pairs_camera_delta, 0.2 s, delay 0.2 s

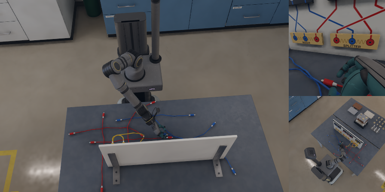R 136 235 1674, 75 34 56, 1 84 -54, 14, tips 14 20 90, 14 58 91, 5 36 63. Base. Camera 1574, -3 -54 -84

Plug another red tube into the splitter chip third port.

position x=-9 y=+24 z=-1 rotation rx=-0.5 ry=+0.4 rz=-0.2 grip=+1 thumb thumb_x=+0 thumb_y=-1 thumb_z=+0 index index_x=+0 index_y=+0 index_z=+0 middle middle_x=+0 middle_y=+1 middle_z=+0 | base forward=+0 left=+0 turn_left=+0.0
